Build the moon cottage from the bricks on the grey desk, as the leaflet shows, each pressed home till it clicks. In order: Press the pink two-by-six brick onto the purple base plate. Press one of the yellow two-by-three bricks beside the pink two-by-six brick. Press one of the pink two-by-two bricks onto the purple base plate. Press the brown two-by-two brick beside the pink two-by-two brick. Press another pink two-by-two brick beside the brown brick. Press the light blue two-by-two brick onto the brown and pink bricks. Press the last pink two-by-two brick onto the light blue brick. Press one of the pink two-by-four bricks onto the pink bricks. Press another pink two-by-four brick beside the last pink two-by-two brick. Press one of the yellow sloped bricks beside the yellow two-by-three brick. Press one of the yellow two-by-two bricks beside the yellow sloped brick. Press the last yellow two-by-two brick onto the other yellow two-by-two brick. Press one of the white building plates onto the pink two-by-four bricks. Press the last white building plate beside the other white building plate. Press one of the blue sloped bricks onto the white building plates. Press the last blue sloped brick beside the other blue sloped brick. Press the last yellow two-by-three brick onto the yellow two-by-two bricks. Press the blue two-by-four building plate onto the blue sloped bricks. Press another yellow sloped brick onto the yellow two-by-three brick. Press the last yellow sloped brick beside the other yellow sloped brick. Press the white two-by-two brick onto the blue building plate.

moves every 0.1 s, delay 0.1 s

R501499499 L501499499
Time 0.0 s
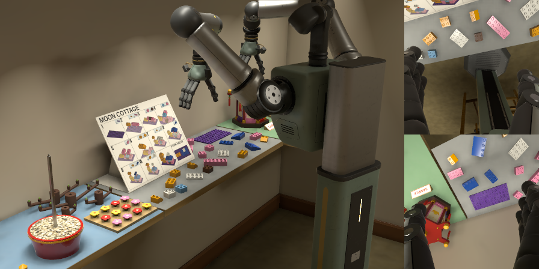C518 R553620833501600500422500438126t500425645i523574647m500574647r477574647e622542797 L499626744500600501578499562126t500576645i523426647m500426647r477426647e490543669

R501497499 L501497499
R501490499e498492500 L501490499e500491502
R502482499e498483501 L501482500e500482503
R502476499e497479500 L502476499e500478503
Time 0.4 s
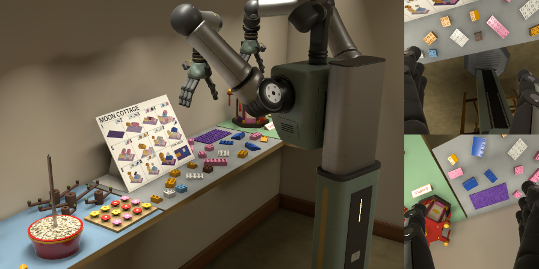C518 R553617833501600500422500438126t500425645i523574647m500574647r477574647e622541797 L499623744500600501578499562126t500576645i523426647m500426647r477426647e490542669

R502474499e496479499 L502474499e501478502
R501475500e496480499 L501475499e501478502
R501478500e497480500 L500478500e500479502
R501481499e497481500 L501480500e500480503
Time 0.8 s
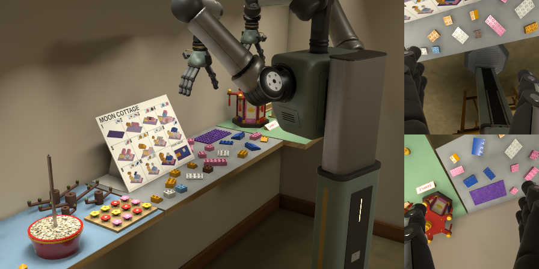C518 R553605833501600500422500438126t500425645i523574647m500574647r477574647e621529797 L499611744500600501578499562126t500576645i523426647m500426647r477426647e490529669

R501483499e498482502 L501483500e499481503
R501491499e499488504 L501490499e497488503
L501497499e498496503
hold
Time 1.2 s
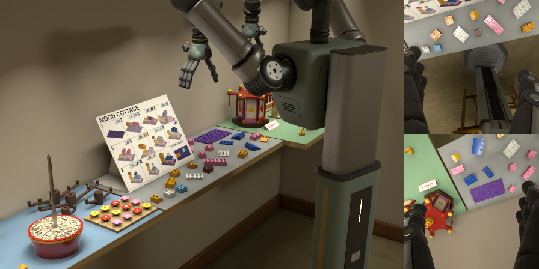C518 R553600833501600500422500438126t500425645i523574647m500574647r477574647e622523797 L499606744500600501578499562126t500576645i523426647m500426647r477426647e490524669

hold
hold
R506499496 L502499498500493501500
R511501492499500499500 L502500497501484501500
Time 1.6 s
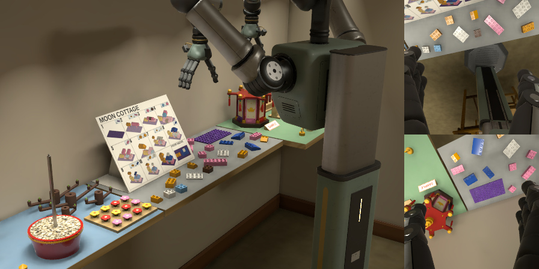C518 R553601833501600500422500438126t500425645i523574647m500574647r477574647e622523797 L499607744500600501577500563126t500576645i523426647m500426647r477426647e490524669

R517503487498500499500 L503501496501477501500
R523504482498500499500 L503502495501472501500
R531507476497500498500 L504503494501469502500
R537509471497500498500 L504503492501469502500e498501499
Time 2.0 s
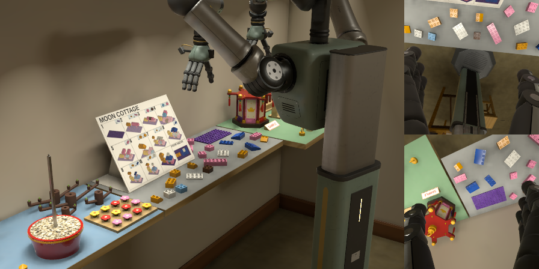C518 R561602826502600497422500438126t500425645i523574647m500574647r477574647e630523799 L499608742498600502549499587126t500576645i523426647m500426647r477426647e488526668

R541509468497500498500 L504504491500469502500e499500499
R542510467497500498500 L504505491500469502500e499502501
R541516468497500498500e537508504 L503506492500468502500e498503503
R537522471497500498500 L503506493500469502500e498502504
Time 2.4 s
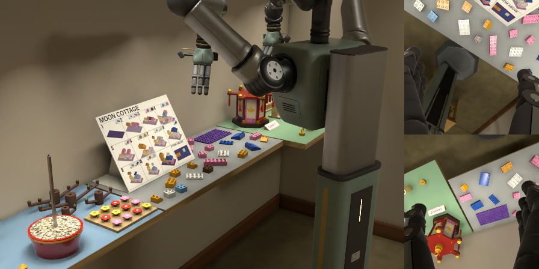C518 R579607813505600493422500438126t500425645i523574647m500574647r477574647e648524802 L501610739495600501503500600126t500576645i523426647m500426647r477426647e487527666

R528531477497500498500 L502507494500469502500
R518538486497500498500 L502508495499469502500
R509538493497500497500 L501509495499468502500e502498508
R502530498497500498500 L501509496499468502500e506493506
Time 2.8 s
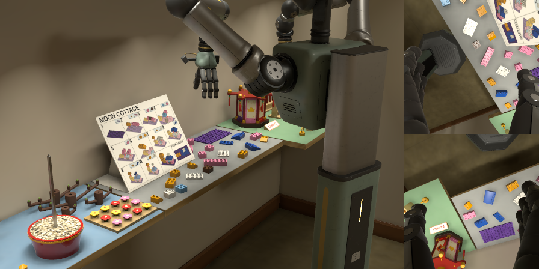C518 R590622804508599489422500438126t500425645i523574647m500574647r477574647e658531807 L502614736493600497457500590126t500576645i523426647m500426647r477426647e486528668

R500519499498500499500 L501509496499469502500e504496508
R501511498499500499500 L502509496499469501500e499502509
R501505499 L502509497499469501500
L501509497499469501500
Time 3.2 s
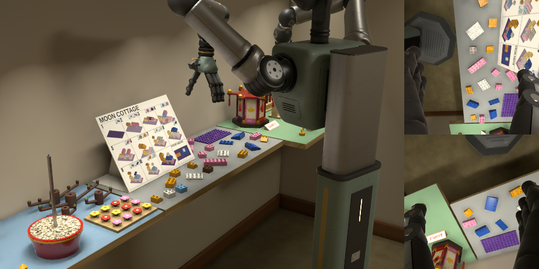C518 R590630804511599487422500438126t500425645i523574647m500574647r477574647e655535810 L502618735494599492420500560126t500576645i523426647m500426647r477426647e487527671

L500509498499469501500
L500509499498468501500
L501509499498468501500e495507508
L501510498498469500500e495507506
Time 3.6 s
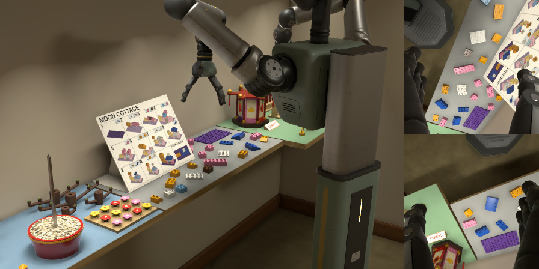C518 R590630804510599487422500438126t500425645i523574647m500574647r477574647e655535811 L502622735498599487401500516126t500576645i523426647m500426647r477426647e484530675

L500509498499469500500e493509503
L500508499499469500500e492510502
L500507499499469500500e492511501
L500506499498469500500e492511499
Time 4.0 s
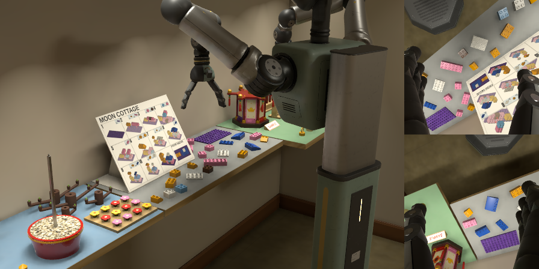C518 R590630804510599487422500438126t500425645i523574647m500574647r477574647e655535811 L502627734506599485407500463126t500576645i523426647m500426647r477426647e481535675

L500503499499475500500e494509498
L501501499500481499500
L501500499500490499500
hold
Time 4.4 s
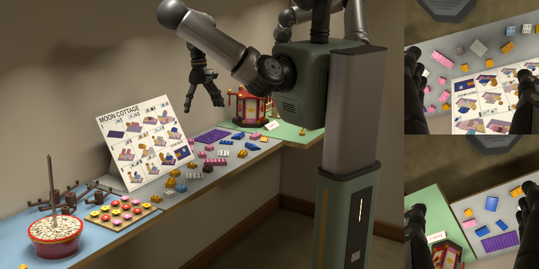C518 R590630804510599487422500438126t500425645i523574647m500574647r477574647e655535811 L502628735511599487421500438126t500576645i523426647m500426647r477426647e478538674

R501499499
hold
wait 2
R501499498 L501499498
L502499498
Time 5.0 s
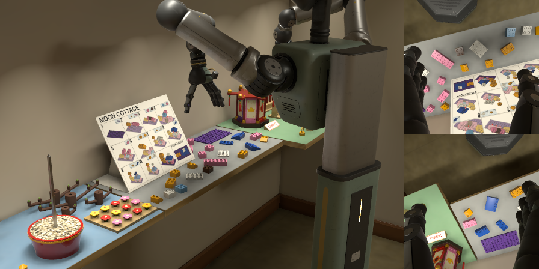C518 R590630804510599487422500438126t500425645i523574647m500574647r477574647e655535811 L502628735511598486421500438126t500576645i523426647m500426647r477426647e478538674

hold
R501499499 L501499499
hold
hold
B502497502
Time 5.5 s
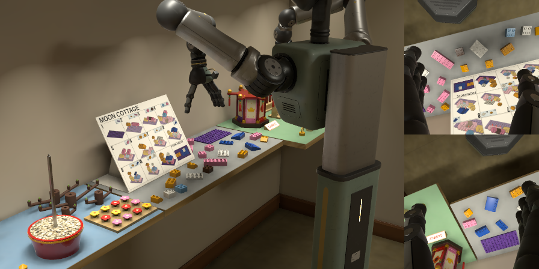C518 R590630804510599487422500438126t500425645i523574647m500574647r477574647e655535811 L502628734511598486421500438126t500576645i523426647m500426647r477426647e478538674

B507490509
B514479520
B522468529
B528459536
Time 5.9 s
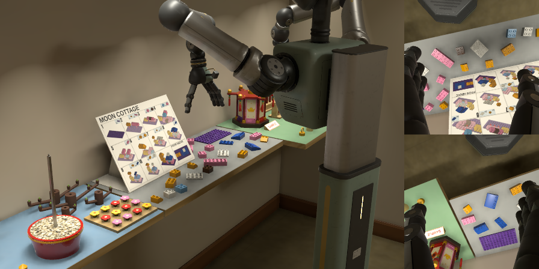C518 R587629809511599488424500435126t500425645i523574647m500574647r477574647e653535817 L502628736512599487424501435126t500576645i523426647m500426647r477426647e480538675

B533453542
B535451545
B535451545
B534452545
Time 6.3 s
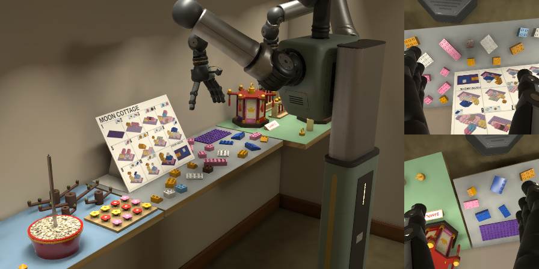C518 R579630832512599488433500426126t500425645i523574647m500574647r477574647e644535845 L504628748513598488433500426126t500576645i523426647m500426647r477426647e490538683

B530457540
B525465532
B519474524
B511484515
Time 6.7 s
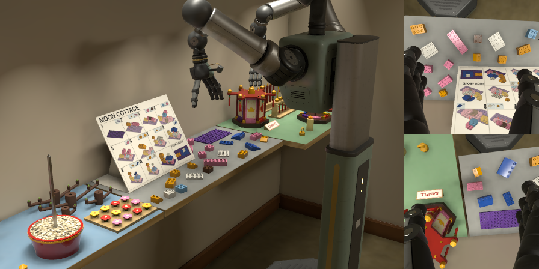C518 R569630849514599490442500419126t500425645i523574647m500574647r477574647e631535870 L504628757514598490442500419126t500576645i523426647m500426647r477426647e498538690

hold
hold
hold
hold
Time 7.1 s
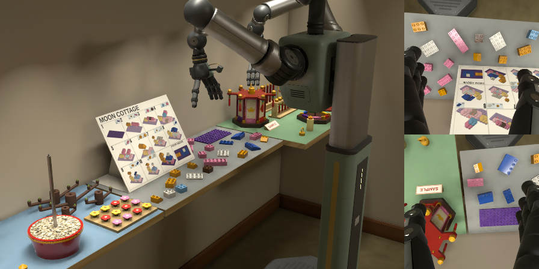C518 R568629849514599491443500418126t500425645i523574647m500574647r477574647e628535875 L504628757514598490443500418126t500576645i523426647m500426647r477426647e499538692

hold
hold
hold
hold
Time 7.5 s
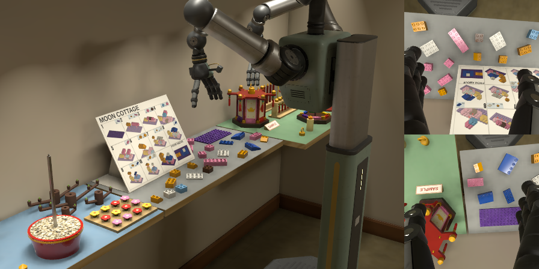C518 R567630850514599490443500418126t500425645i523574647m500574647r477574647e628535875 L504628757515598490443500418126t500576645i523426647m500426647r477426647e499538692

hold
hold
Li500499500r500499500
Li500494497r500494497
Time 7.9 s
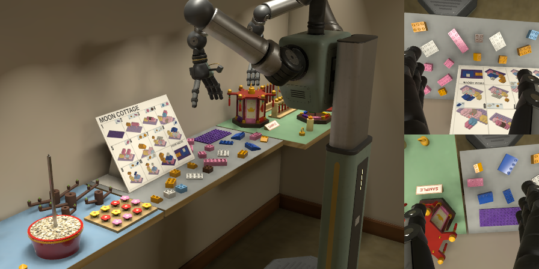C518 R568630850514599490443500418126t500425645i523574647m500574647r477574647e628535875 L504628757514598490443500418126t500576645i523426647m500426647r477426647e499538692

Li500484492r500484492
Li500480489r500480489
hold
Li500487491r500487491
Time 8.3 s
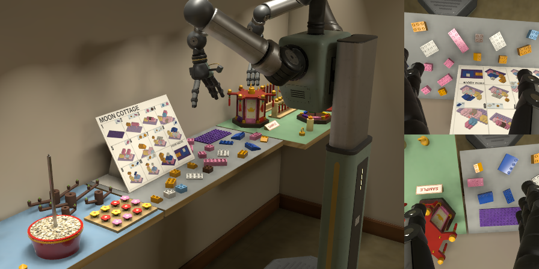C518 R567630850514599490443500418126t500425645i523574647m500574647r477574647e628535875 L504628757514598490443500418126t500576645i523410639m500426647r477410639e499538692

Li500490492r500490492
hold
hold
Ri500501500r500501500
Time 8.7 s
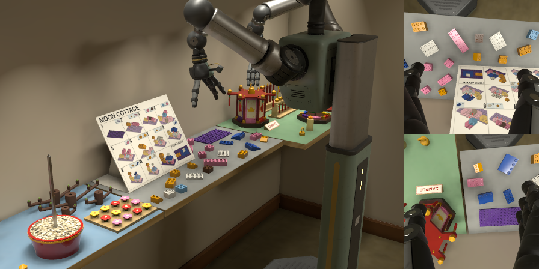C518 R567630850514599490443500418126t500425645i523574647m500574647r477574647e628535875 L504628757514598490443500418126t500576645i523399630m500426647r477399630e499538692

Ri500507497r500507497
Ri500516492r500516492
Ri500519489r500519489
Ri500514492r500514492
Ri500515489r500515489
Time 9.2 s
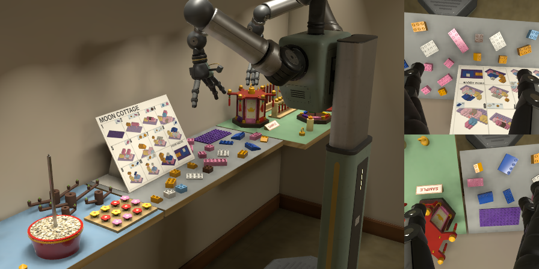C518 R567630850514599490443500418126t500425645i523586641m500574647r477586641e628535875 L504628757514598490443500418126t500576645i523398630m500426647r477398630e499538692

Ri500512491r500512491
hold
hold
R502503499500493501500t500503500m500498500 L502505500502504502500t500498500m500503500
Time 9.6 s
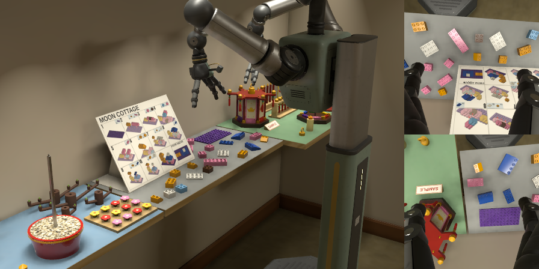C518 R567630850514599490443500418126t500424645i523602630m500574647r477602630e628535875 L504628757514598490443500418126t500576645i523398630m500426647r477398629e499538692

R503507499500486501500t500506500m500494500 L504512501504509504500t500494500m500506500
R505514498501479502500t500509500m500491500 L506522501505514506500t500491500m500509500
R507520497501474503500t500510500m500490500 L508532502507518508500t500489500m500510500
R509527497500472503500t500510500m500490500 L511543503509519508500t500491500e490517502
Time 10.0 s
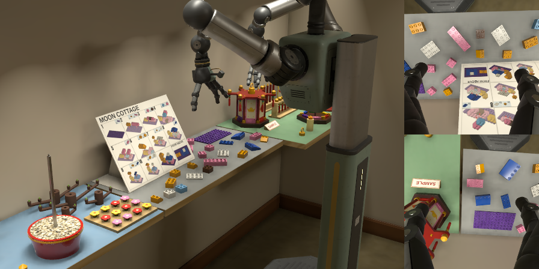C518 R568633850514599494460500408121t500430645i523603629m500568647r477603629e627536876 L505634758508599493433500426121t500570645i523398629m500432647r477398629e498540691

R511533497500471503500t500509500m500489500e495519511 L513553504509519507500t500493502i500502501m500513503r500502501e483530504
R512535496499472503500m500489500e495523513 L513557506510518506500t500504500i500499500m500500499r500499500e479543505
R512537497499472503500t500506499m500489499e496527515 L513559506511519505500t500502499m500501499e479554500
R512537497499472503500t500506499m500489499e496530515 L512557505511519505500t500499498e483556496
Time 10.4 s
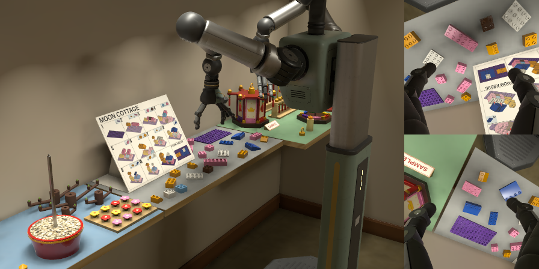C518 R573647849511599498503498400098t500440646i523603629m500555647r477603629e625543880 L509656760497600506415500448103t500563646i523399630m500443648r477399630e491553693

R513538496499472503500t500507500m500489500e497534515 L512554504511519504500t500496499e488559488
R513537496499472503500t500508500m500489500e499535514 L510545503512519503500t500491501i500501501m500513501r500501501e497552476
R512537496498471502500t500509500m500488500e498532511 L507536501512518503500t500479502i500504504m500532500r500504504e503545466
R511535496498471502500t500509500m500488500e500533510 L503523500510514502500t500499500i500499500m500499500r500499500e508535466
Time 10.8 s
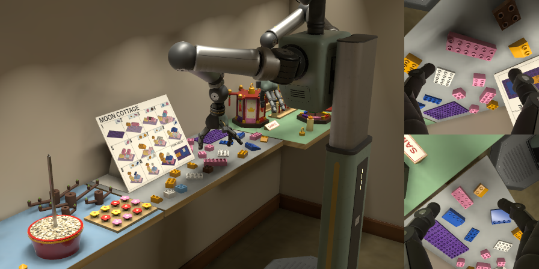C518 R578664847507600500544497410079t500446645i523603629m500543647r477603629e624557886 L514679763495597523403501475101t500561645i523398629m500443647r477398629e486576688

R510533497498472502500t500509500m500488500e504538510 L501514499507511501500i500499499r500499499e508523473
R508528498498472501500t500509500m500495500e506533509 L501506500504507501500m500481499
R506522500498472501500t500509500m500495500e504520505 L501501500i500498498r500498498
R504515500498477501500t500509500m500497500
